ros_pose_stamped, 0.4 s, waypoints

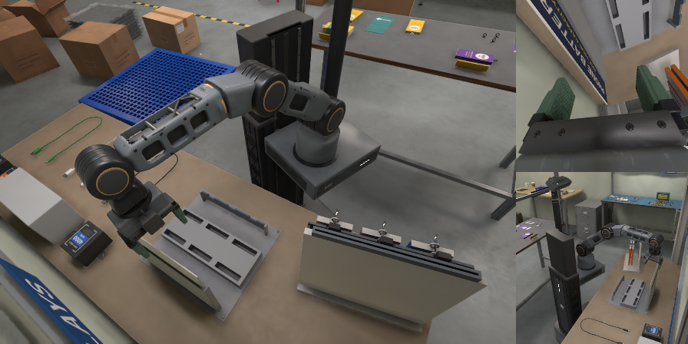R 182 -549 279, 12 10 -99, -21 97 7, 86. Base. Camera 545 -506 786, -56 31 -77, 56 83 -7
pose: {position: {x: 0.1823, y: -0.5491, z: 0.2786}, orientation: {x: -0.105, y: 0.991, z: 0.042, w: 0.066}}
gripper: {position: 0.0863}
base: {forward: 0.0000, left: 0.0000, turn_left: 0.000}

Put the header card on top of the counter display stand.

pose: {position: {x: 0.1753, y: -0.5832, z: 0.2719}, orientation: {x: -0.191, y: 0.978, z: 0.016, w: 0.082}}
base: {forward: -0.0002, left: 0.0000, turn_left: -0.001}
